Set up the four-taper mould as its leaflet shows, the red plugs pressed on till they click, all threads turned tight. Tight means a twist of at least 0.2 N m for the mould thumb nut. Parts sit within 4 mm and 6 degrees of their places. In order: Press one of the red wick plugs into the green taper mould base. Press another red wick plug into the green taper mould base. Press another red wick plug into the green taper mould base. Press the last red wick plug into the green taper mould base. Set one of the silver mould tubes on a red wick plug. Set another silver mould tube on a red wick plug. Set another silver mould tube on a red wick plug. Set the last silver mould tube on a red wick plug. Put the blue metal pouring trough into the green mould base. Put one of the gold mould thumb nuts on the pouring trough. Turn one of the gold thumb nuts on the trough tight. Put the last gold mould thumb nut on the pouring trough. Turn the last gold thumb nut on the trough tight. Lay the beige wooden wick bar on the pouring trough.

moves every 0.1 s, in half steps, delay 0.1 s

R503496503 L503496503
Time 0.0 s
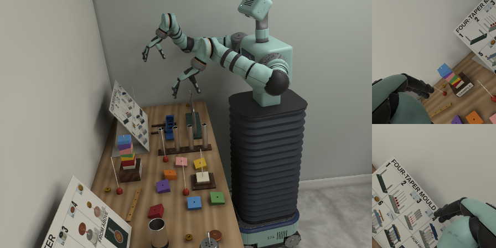C528 R450617654500600500402500481081t513490603i518589604m503590605e493618714 L492625549500600500598500519081t513510603i518411604m503410605e574608517

hold
Re500502497 Le495506503
Re497504497 Le492510501
R502496504e495506496 L502494504e490514502
Re495504496 Le490516502
R503494503e494506495 L502494501e487520502
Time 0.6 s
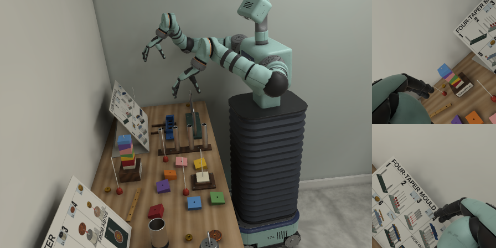C528 R450617654500600500402500481081t513490603i518589604m503590605e493618714 L492625549500600500598500519081t513510603i518411604m503410605e574610517

Re495506493 Le487522502
Re494508495 Le485524503
Re494506495 Le483524504
Re492510493 Le480528504
Re494508492 Le480528504
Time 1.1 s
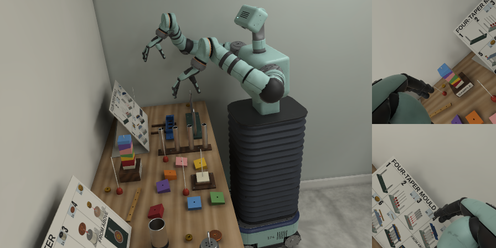C528 R450617654500600500402500481081t513490603i518589604m503590605e491620713 L492625549500600500598500519081t513510603i518411604m503410605e571616518

Re495508493 Le480526504
Re495508493 Le479526503
Re495508493 Le480524504
Re495510493 Le480522504
R503500503e495512493 L503498503e480524504
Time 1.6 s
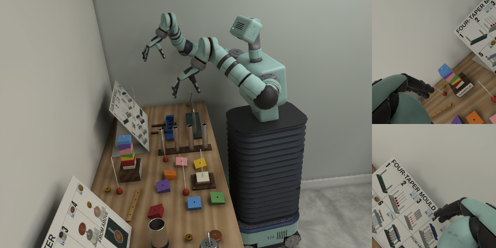C528 R450617654500600500402500481081t513490603i518589604m503590605e490621712 L492625549500600500598500519081t513510603i518411604m503410605e566622519

Re497510495 L500498503e483518504
Re497510495 Le487516502
R503498503 L503498503
hold
hold
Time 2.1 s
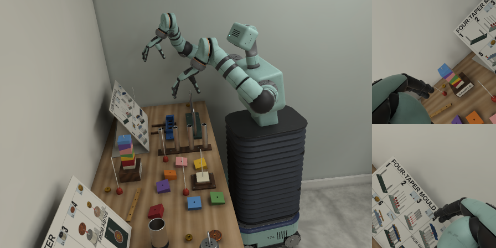C528 R450617654500600500402500481081t513490603i518589604m503590605e490622711 L492625549500600500598500519081t513510603i518411604m503410605e563627519

hold
R500500503
hold
L500498503
hold
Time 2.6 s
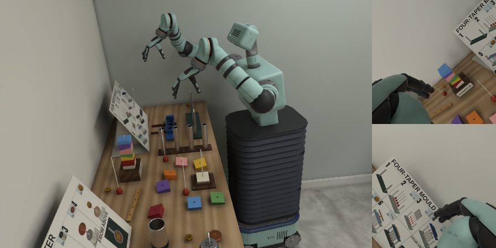C528 R450617654500600500402500481081t513490603i518589604m503590605e490622711 L492625549500600500598500519081t513510603i518411604m503410605e563626519

Ri499500500m500489500
Ri497500500m500467492
Ri496500500m501453473
Ri496500500m502461461
Rm502481467
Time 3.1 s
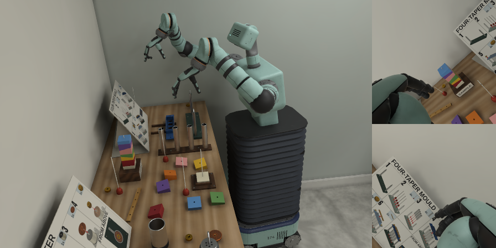C528 R450617654500600500402500481066t513490603i515589604m504548588e490622711 L492625549500600500598500519081t513510603i518411604m503410605e563626519

hold
Rm500499494
hold
R503506503t500504501i500495501
R503526503t500510501i500490501
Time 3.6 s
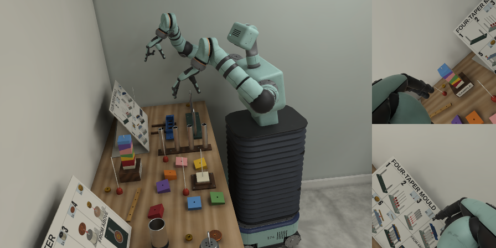C528 R450617654500600500402500481060t513490603i513587604m505537563e489622711 L492625549500600500598500519081t513510603i518411604m503410605e563626519

R503542503t500512501i500488500e493522523
R502548504t500513500e498520530
R502538504t500512500i500492499e499518523
R502518504t500512500i500489500
Rt500503500i500496500
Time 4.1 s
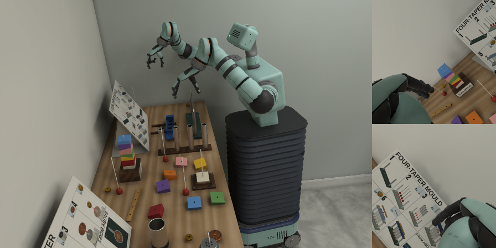C528 R450628654500600500402500481034t513507605i513571605m505537563e489627717 L492625549500600500598500519081t513510603i518411604m503410605e563627520

Rt501514498i501485498m500500498
Rt500501500i500497500m500500499
Rt500503500i500498500
Rt500507499i500492499
R502496504t499500500i500501500m500500501
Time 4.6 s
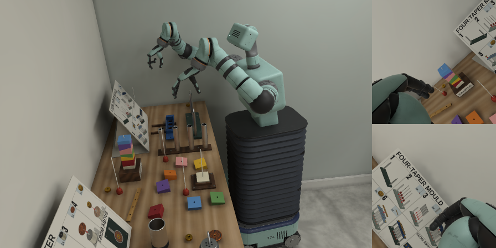C528 R450628654500600500402500481021t513515604i513562605m505537562e489627717 L492625549500600500598500519081t513510603i518411604m503410605e563627520

Rt499500500
R505496504t500497501
hold
Ri499500500
hold
B501506501
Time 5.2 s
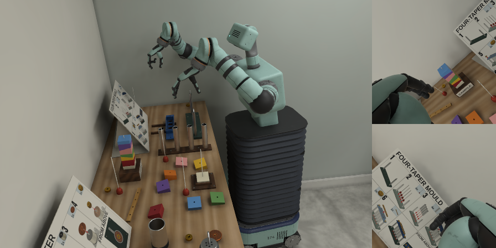C528 R450628654500600500402500481021t513516605i513562605m505537563e489627717 L492625549500600500598500519081t513510603i518411604m503410605e563627520

B504518503
B507531505
B509543507
B511552509
B512556510
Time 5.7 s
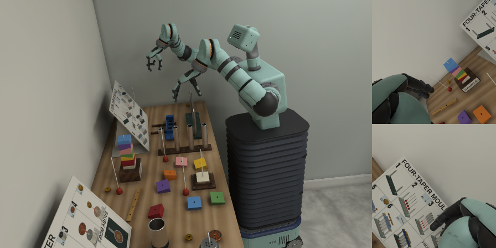C528 R450628641500600500402500479021t513516605i512562605m505537563e488627702 L493625536500600500598500521081t513510603i518411604m503410605e565627506

B511556510
B510552509
B509544508
B507533506
B505520503
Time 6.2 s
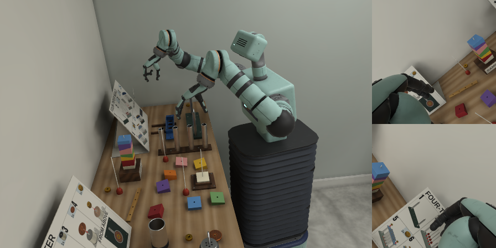C528 R450628604500600501403500476021t513516605i512562605m505537563e486627671 L498626501500600501597500524081t513510603i518411604m503410605e569627476

hold
hold
hold
hold
hold
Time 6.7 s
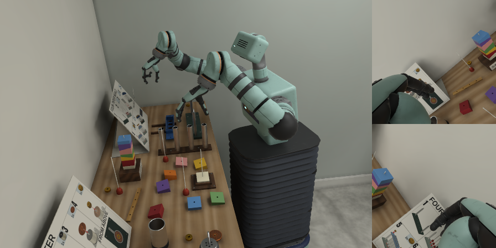C528 R450628601500600500403500475021t513516605i512562605m505537563e486627665 L498625498500600500597500525081t513510603i518411604m503410605e570627471

hold
hold
hold
hold
hold
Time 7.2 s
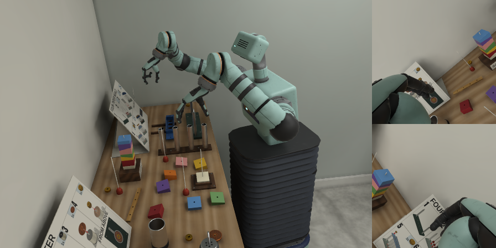C528 R450628599500600500403500475021t513516605i512562605m505537563e486627664 L498626496500600500597500525081t513510603i518411604m503410605e570627471

R493502526499506502500 L526494494497496500500
R483510551496512502500 L551492483493492499500
R473514577494518500500 L578490477490488499500
R465518599493524502500e508536562 L596490474487484500500
R463520608493526502500 L605496476487482497500
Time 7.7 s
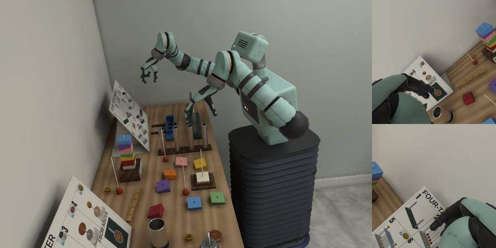C528 R446630609500600498401499484021t513516605i512562605m505537563e487630673 L508625493500600496595501530081t513510603i518411604m503410605e581625470

R460522608493526502500 L606502478487482494500
R459522607493526502500 L606510478490480494500
R458522604493526502500e518536550 L606518480491480492500
R460522605493526502500e519536545 L605524488494480492500
R460522605493526502500e520530541 L600528494495478490500
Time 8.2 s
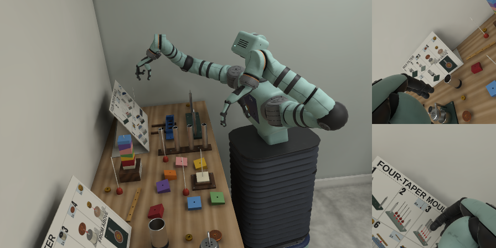C528 R434637638497599490400497508021t513516605i512562605m505537563e491639690 L537627487505599485589503546081t513510603i518411604m503410605e612623476

R460522605493526502500e520526535 L582524497497482492500
R460522605493526502500 L559518498498486493500
R460522605493526505500 L533508499
R458524604493526505500
R460524602493526502500 L502498501
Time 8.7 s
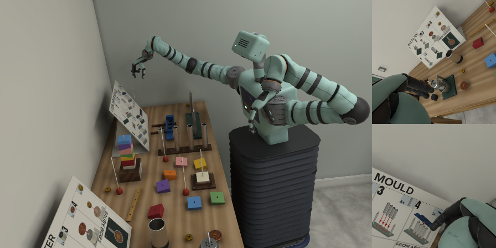C528 R422643667492598484406497533021t513516605i512562605m505537563e497645700 L556633486513598483581500559081t513510603i518411604m503410605e631626486

R460522602493526502500
R460520602495526503500 L503498500
R462522602495526503500
R466530592495524503500
R469540579495522503500
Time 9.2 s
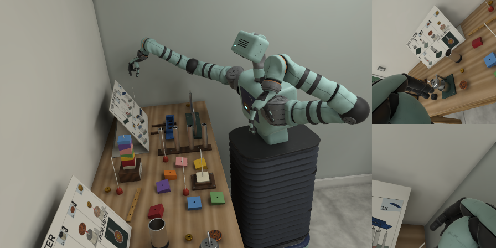C528 R410650695486597479416500554021t513516605i512562605m505537563e498647702 L556633486513598483581499559081t513510603i518411604m503410605e631626486

R481550547497514503500
R494550516
R502530501
hold
hold
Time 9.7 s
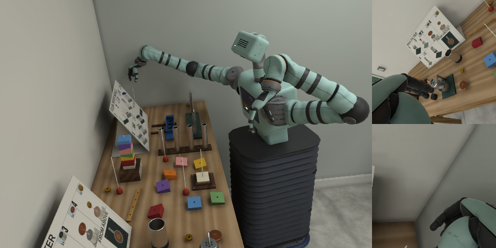C528 R405662707483596478422500563021t513516605i512562605m505537563e499651703 L556633486513598483581499558081t513510603i518411604m503410605e631626486

R501496498
hold
hold
hold
R504496498 L506496500
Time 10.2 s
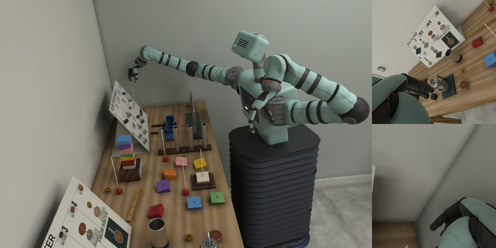C528 R405663706483596479422500563021t513516605i512562605m505537563e499651703 L556633486513598483581499559081t513510603i518411604m503410605e631626486

R504496495
L504496498
hold
hold
hold
R505520497
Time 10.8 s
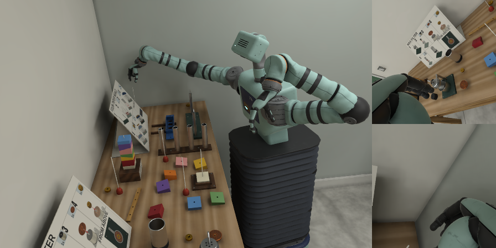C528 R405662706483596479422500563021t513516605i512562605m505537563e499652703 L556633486513598483581499559081t513510603i518411604m503410605e631626486

R505546494
R504566493
R502582494
R503588497
R503586500
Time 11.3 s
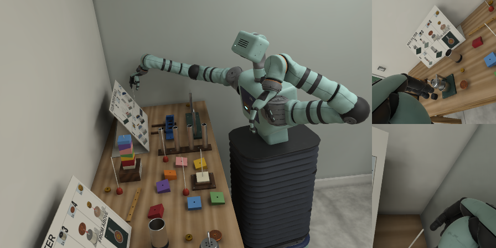C528 R406677704483596479422500563021t513516605i512562605m505537563e502659706 L556633486513598483581499559081t513510603i518411604m503410605e631626486

R503584500
R503582500
R503568500
R503552500
R503528500
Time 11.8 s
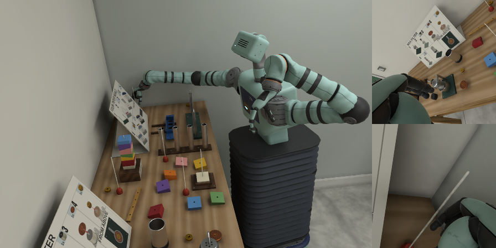C528 R406700704483596478422500563021t513516605i512562605m505537563e505669708 L556633486513598483581499559081t513510603i518411604m503410605e631626486

hold
hold
hold
R497514492
R490530484
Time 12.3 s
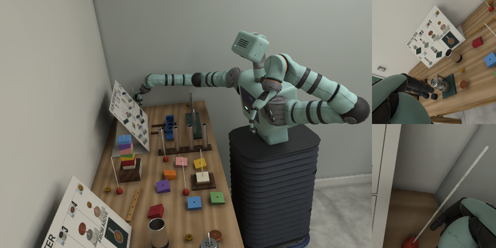C528 R406705704483596479422500563021t513516605i512562605m505537563e506671707 L556633486513598483581499559081t513510603i518411604m503410605e631626486

R490536487
R497534492
R501518498
hold
hold
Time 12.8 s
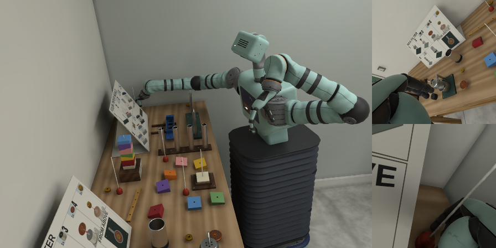C528 R404713702483596478422500563021t513516605i512562605m505537563e504675704 L556633486513598483581499559081t513510603i518411604m503410605e631626486

R503496500
Rt500504500i500498501
Rt500506500i500496501
Rt500506500i501495500
Rt499506500i500493500
Rt500505500i500493500
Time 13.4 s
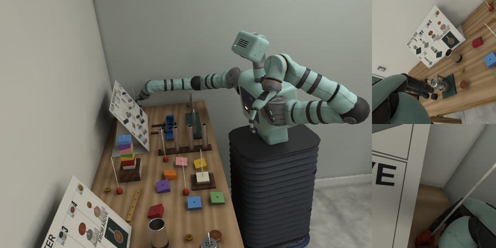C528 R404713702483596479422500563014t513521605i513559606m505537563e504675704 L556633486513598483581499559081t513510603i518411604m503410605e631626486

Rt500505500i500494500
Rt501505498i501494498
Rt500507497i501492497m500500498
Rt501511497i502489497m500500497
Rt501512497
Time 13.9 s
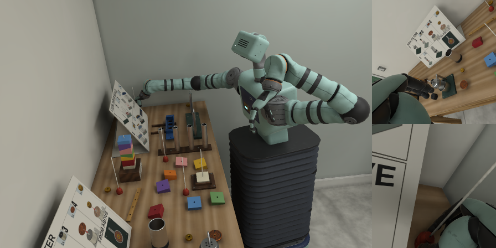C528 R404713702483596479422500563009t513524604i513554605m505537562e504675704 L556633486513598483581499559081t513510603i518411604m503410605e631626486

Rt501513497i502488497m500500497
Rt501513496i501487496
Rm500500497
R503494500
R503474500
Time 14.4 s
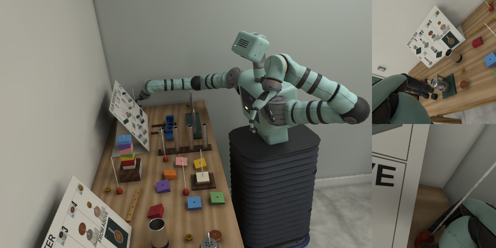C528 R404713702483596479422500563007t513525604i513554606m505537558e504675704 L556633486513598483581499559081t513510603i518411604m503410605e631626486

R502450501m500500498
R501428498
R501412498
R503404500m500500498
R503396500 L503498500
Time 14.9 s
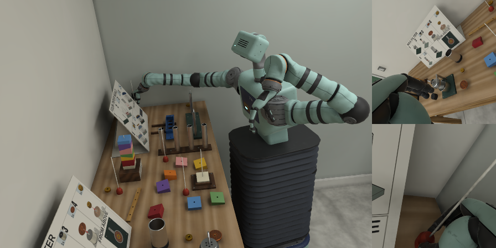C528 R404699702483596479422500563007t513525604i513554606m505537555e503669705 L556633486513598483581499559081t513510603i518411604m503410605e631626486

R503392500
R503390500m500501499
R503390500
R501394498
R501412498
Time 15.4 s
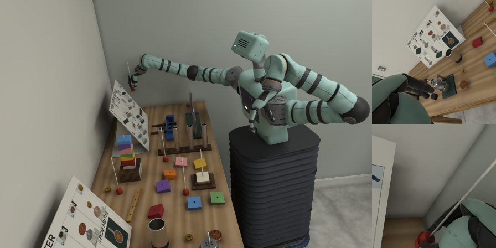C528 R404670702483596478422500563008t513525604i513554606m505538553e499656703 L556633486513598483581499559081t513510603i518411604m503410605e631626486

R504434498
R503462500
hold
hold
hold
